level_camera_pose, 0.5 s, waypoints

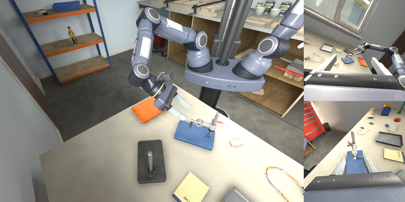R 116 417 384, 77 55 -32, -38 0 -92, 55. L 573 253 481, -92 7 -38, -38 -38 85, 110. Camera 550, -2 68 73, 100 3 0
R529604346577555468462500408055 L643563370408507462462462585110

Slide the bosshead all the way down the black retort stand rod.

R533606345
